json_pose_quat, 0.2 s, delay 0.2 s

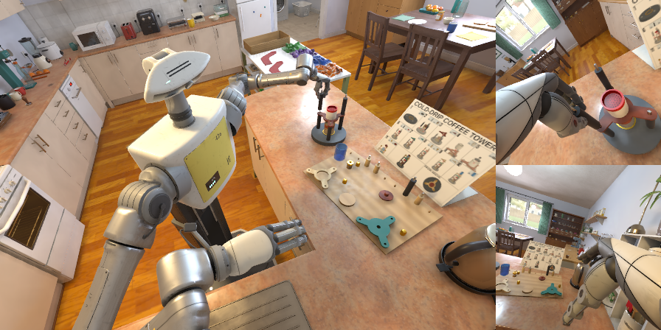R 410 -167 417, 18 61 -77, 74 43 52, 104, tips 9 -10 133, 25 112 135, 7 113 135, -11 113 131. L 283 773 249, 1 1 -100, -56 -83 -2, 12, tips 16 -37 133, 26 -64 135, 7 -66 135, -11 -46 60. Base. Camera 529 -396 927, -40 58 -71, 88 45 -13
{"right": {"position": [0.410, -0.167, 0.417], "rotation": [0.056, -0.414, -0.845, -0.335], "gripper": 0.104, "thumb": [0.009, -0.010, 0.133], "index": [0.025, 0.112, 0.135], "middle": [0.007, 0.113, 0.135], "ring": [-0.011, 0.113, 0.131]}, "left": {"position": [0.283, 0.773, 0.249], "rotation": [0.007, -0.956, 0.294, -0.004], "gripper": 0.012, "thumb": [0.016, -0.037, 0.133], "index": [0.026, -0.064, 0.135], "middle": [0.007, -0.066, 0.135], "ring": [-0.011, -0.046, 0.060]}, "base": [0.000, 0.000, 0.000]}

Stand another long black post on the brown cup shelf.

{"right": {"rotation": [0.057, -0.414, -0.844, -0.335]}, "left": {"position": [0.285, 0.773, 0.240], "rotation": [0.015, -0.956, 0.292, -0.005], "gripper": 0.000, "thumb": [0.014, -0.062, 0.123], "index": [0.023, -0.051, 0.130], "middle": [0.006, -0.052, 0.129], "ring": [-0.011, -0.046, 0.061]}}
